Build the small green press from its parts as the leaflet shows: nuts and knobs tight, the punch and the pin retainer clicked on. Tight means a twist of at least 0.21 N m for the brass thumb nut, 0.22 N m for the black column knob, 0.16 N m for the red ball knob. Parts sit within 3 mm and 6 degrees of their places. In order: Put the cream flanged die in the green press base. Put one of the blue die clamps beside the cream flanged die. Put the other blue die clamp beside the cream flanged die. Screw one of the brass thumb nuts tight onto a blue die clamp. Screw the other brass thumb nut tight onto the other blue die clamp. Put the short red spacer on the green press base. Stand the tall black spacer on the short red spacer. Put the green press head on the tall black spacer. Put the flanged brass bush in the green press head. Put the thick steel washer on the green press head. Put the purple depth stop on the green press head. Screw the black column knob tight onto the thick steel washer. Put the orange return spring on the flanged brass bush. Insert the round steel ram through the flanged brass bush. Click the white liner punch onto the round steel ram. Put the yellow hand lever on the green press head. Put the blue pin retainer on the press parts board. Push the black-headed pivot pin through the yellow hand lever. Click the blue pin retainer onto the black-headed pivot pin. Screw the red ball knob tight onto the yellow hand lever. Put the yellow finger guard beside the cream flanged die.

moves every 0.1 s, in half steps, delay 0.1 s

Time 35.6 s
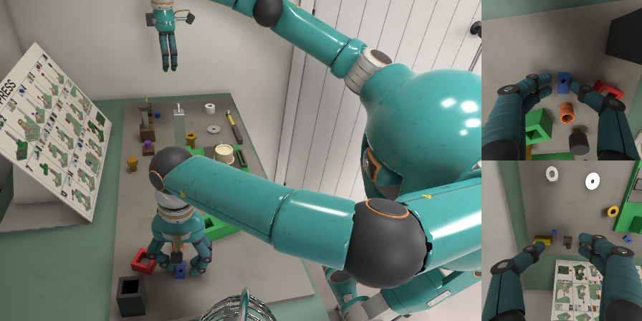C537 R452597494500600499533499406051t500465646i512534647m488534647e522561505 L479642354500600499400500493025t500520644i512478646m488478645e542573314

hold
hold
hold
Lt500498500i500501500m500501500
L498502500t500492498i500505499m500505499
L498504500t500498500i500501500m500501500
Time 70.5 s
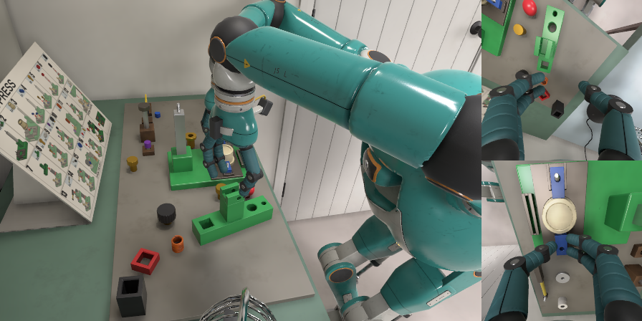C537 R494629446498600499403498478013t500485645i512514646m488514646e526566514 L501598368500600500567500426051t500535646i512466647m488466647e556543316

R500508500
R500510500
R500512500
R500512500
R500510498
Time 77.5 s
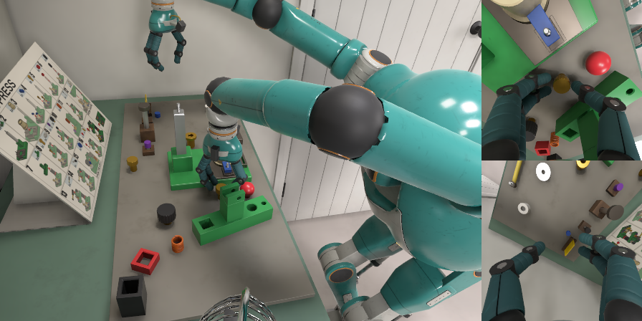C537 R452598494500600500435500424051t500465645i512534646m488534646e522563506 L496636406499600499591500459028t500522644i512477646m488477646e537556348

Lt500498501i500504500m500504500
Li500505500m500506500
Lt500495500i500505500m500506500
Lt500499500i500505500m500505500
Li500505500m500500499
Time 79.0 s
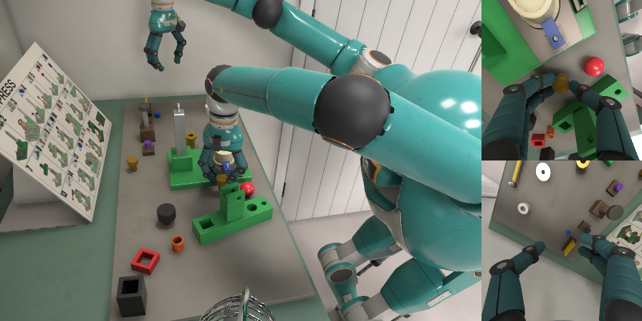C537 R452598494500600500435500424051t500465645i512534646m488534646e522563506 L496630409499600499596500472019t500519645i512483647m488483647e538553349

Re504492502 L508462542500442500500t500484493i500512495m500514494e512478541
L508462542500440500500t500483493i500513495m500515494e508486536
L506464540500440500500e504494532
L506466538500444498500m500514495e504498530
L506472536500450498500e502502528
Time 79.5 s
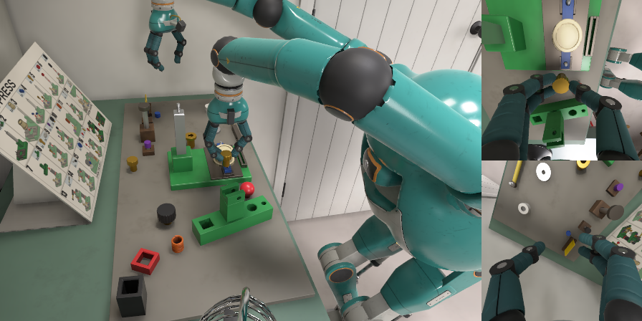C537 R452598494500600500435500424051t500465645i512534646m488534646e522562506 L498620420499600499597501525018t500519645i512483646m488483647e541548359

L505496526500464500500e499508514
L503518514500480500500
L500526504500492500500
L500518502
L500510500
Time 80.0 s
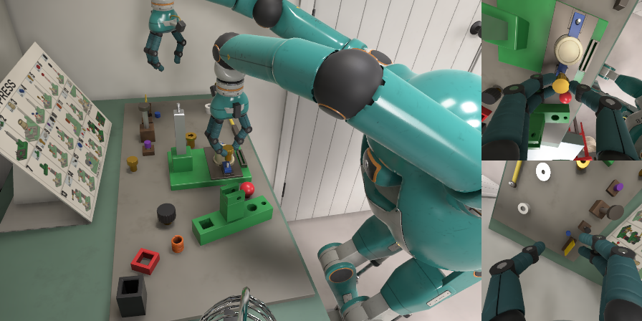C537 R452598494500600500435500424051t500465645i512534646m488534646e522562506 L499621424500600499588501547018t500519645i512483646m488483647e540550363

hold
hold
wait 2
L500500500498500502500
L500500500494500502500
L500502500494500502500
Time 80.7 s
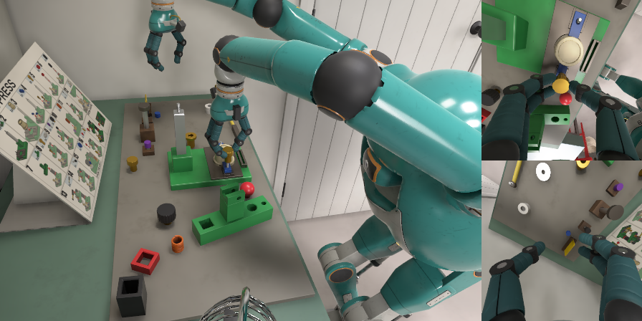C537 R452598494500600499435500424051t500465645i512534646m488534646e522562506 L499622424499600498588501547018t500519645i512483646m488483647e540550363

L500504500496500502500
L500506500
L500506500
L500506500
L500504500
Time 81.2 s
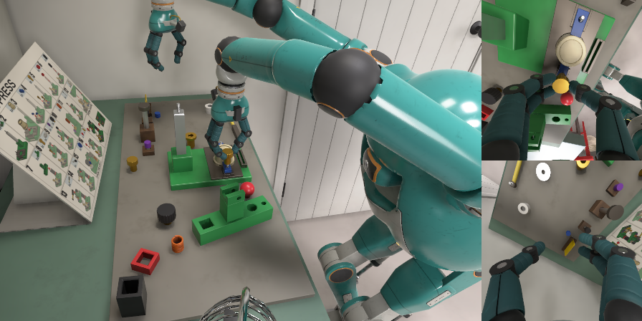C537 R452598494500600500435500424051t500465645i512534646m488534646e522562506 L499623424498600495588504547018t500519645i512483646m488483647e540551365

L500504500
L500506500
L500508500
L500506500
L500506500
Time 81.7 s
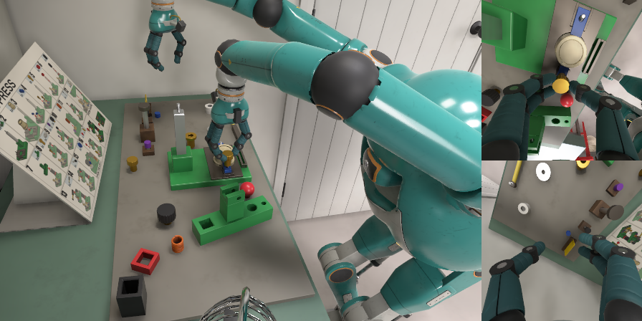C537 R452598494500600499435500424051t500465645i512534646m488534646e522562506 L499625424498600495588504547018t500519645i512483646m488483647e540551365

L500504500
L500502500
hold
hold
L500502498500510500500t500477489i500517493m500519492
L500502498500524500500t500475489i500518493m500520492
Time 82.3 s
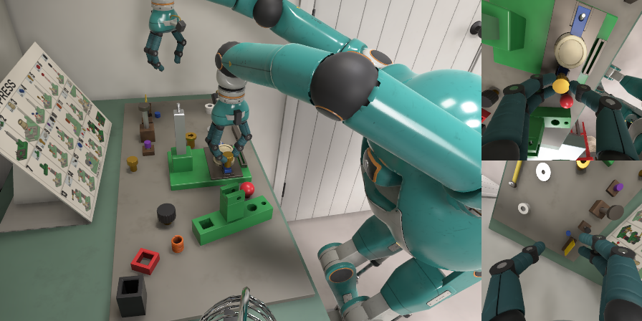C537 R452598494500600499435500424051t500465645i512534646m488534646e522562506 L499626424498600495588504547018t500519645i512483646m488483647e540552365

L500502498500544500500t500475488e498502494
L500500498500562500500
L500500496500584502500
L500500496500602502500e491516474
L500500496500612502500
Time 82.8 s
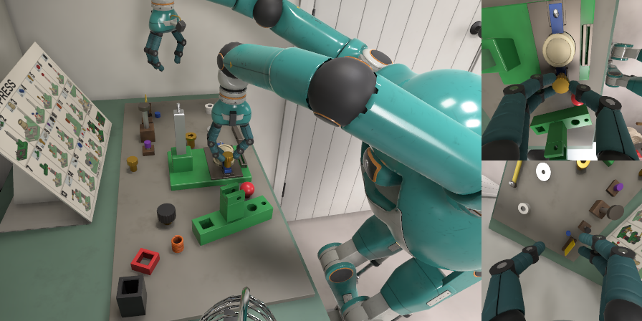C537 R452598494500600499435500424051t500465645i512534646m488534646e522562506 L499626424496600497600504501017t500518645i512484646m488484647e538553362

L498500494500614500500e491518476
L498500494500614500500
L496500494500612502500e491520478
R500500500500498500500 L496500494502612502500
L496500494500614502500e491524482
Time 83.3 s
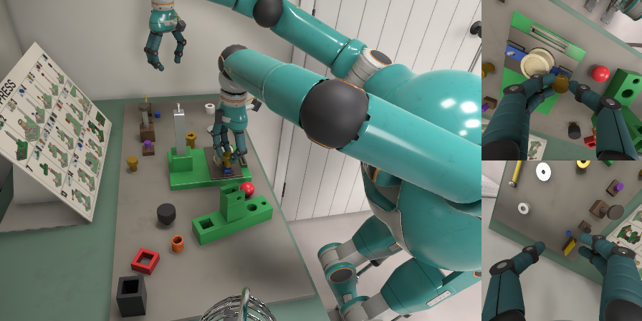C537 R452598494500600499435500424051t500465645i512534646m488534646e522562506 L499626424495600502551504414017t500518645i512483646m488483647e536558356

L494500496500614502500i500519492m500521491
L494500496500612502500e492522496
L494500496500612502500
L492500498500614502500e494518504
L492500498500614502500e494518508
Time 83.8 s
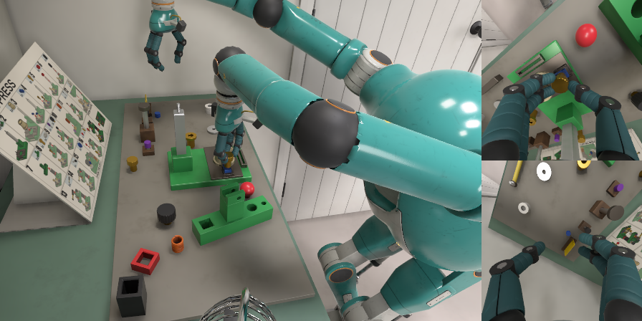C537 R453598494500600499436500423051t500465645i512534646m488534646e522562506 L499626424499600505452504413017t500517645i512483646m488483647e533565353

L494500498500612502500e495518510
L494500498500612502500
L494500500500614504500
L494500500500614504500e499512512
L494500500500610502500
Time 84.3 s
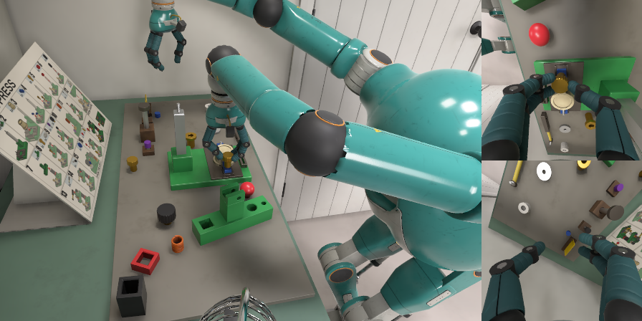C537 R452598494500600499436500423051t500465645i512534646m488534646e523562506 L498626424504600503400504498017t500517645i512483646m488483647e532571356

L494500500500596502500
L496500498500578502500e500502508
L496500498500546502500
hold
hold
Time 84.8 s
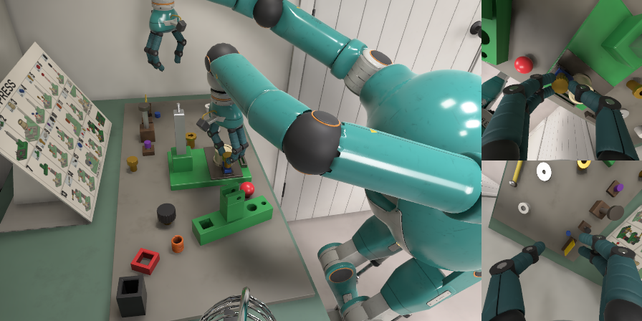C537 R453598494500600499436500423051t500465645i512534646m488534646e522562506 L498626424505600499428505569017t500517645i512483646m488483647e532572359

hold
L494500496500494506500t500488496i500510497m500512496
L494500494501486510500t500499500i500501500m500501500
L494500494500470508500t500501500i500499500m500499500
L494502494500448502500t500502499i500497500m500498500
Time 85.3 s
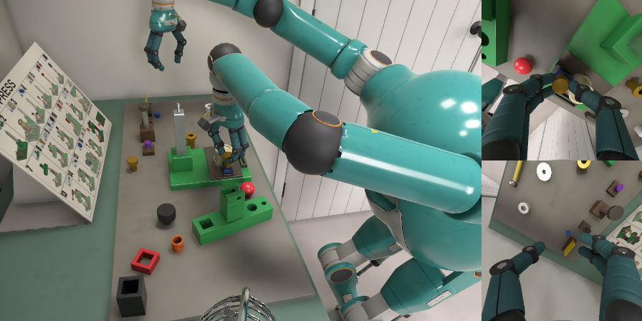C537 R453598494500600499436500423051t500465645i512534646m488534646e522562506 L498626424502600499426502567019t500519645i512483646m488482647e532571358

L496502496500420498500t500504500i500496500m500498500
L498502498500396498500t500504500m500499499e504486496
L500500500500384498500t500502500
R500500500 L500498500500384498500
L500502500500384498500e504486498
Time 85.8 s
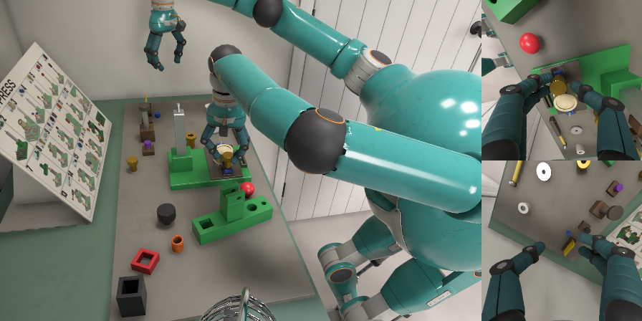C537 R452598494500600499436500423051t500465645i512534646m488534646e522562506 L498626423501600501400501497028t500523645i512479647m488476648e532569356

L500500500500384498500m500502499
L500500500500384498500e506480500
L500500500500384498500
L500500500500384498500i500501499
L500500500500384498500i500502499m500500501e506480504
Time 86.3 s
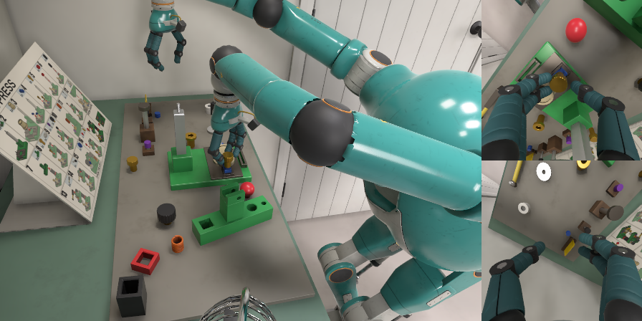C537 R452598494500600499436500423051t500465645i512534646m488534646e522562506 L498626423500600502454501411028t500522645i512477647m488478646e533565356

L502500500500384498500
L502500500500384498500e506478508
L502500500500384496500
L500500502500384498500e509478512
L500502502500384498500i500499500m500499499
